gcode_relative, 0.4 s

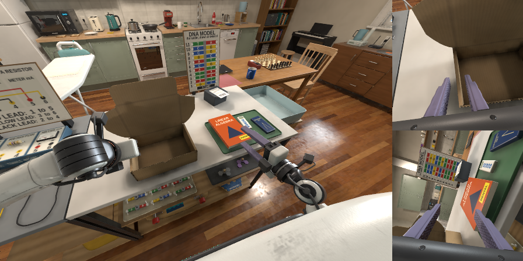R 431 -324 110, 98 12 -17, -15 -16 -98, 80. L 477 135 121, 59 4 -81, 8 -100 0, 34. Base. Head -17 46. Camera 147 -24 520, 67 -21 -72, -30 -96 0

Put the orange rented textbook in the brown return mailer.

T1 G91 G1 X-4.6 Y-2.1 Z-35.5 A6.0 B2.5 C-6.2 S80.0
T2 G91 G1 X-0.1 Y0.3 Z-0.4
